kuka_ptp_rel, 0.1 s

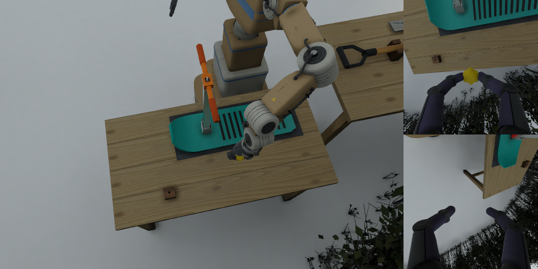R joints 77 21 -86 131 -84 -41 118, 345 -63 354, 43 36 -83, 13 88 45, 60, tips 0 -38 146, 0 38 147. L joints 12 106 -38 82 -61 25 75, 226 663 359, 10 -7 -99, -99 9 -11, 21, tips 0 19 145, 0 -18 146. Torso joints 626. Base. Camera 420 947 1379, -7 -36 -93, -98 21 -1

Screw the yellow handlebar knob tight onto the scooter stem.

R: PTP_REL {A1 0.18, A2 -0.05, A3 0.04, A4 0.10, A5 -0.13, A6 0.17, A7 0.24}
R: GRIP(60.1)
L: PTP_REL {A1 -2.31, A2 1.62, A3 5.22, A4 0.30, A5 -2.35, A6 1.66, A7 3.07}
L: GRIP(6.1)
SET_torso({t1 -0.9})
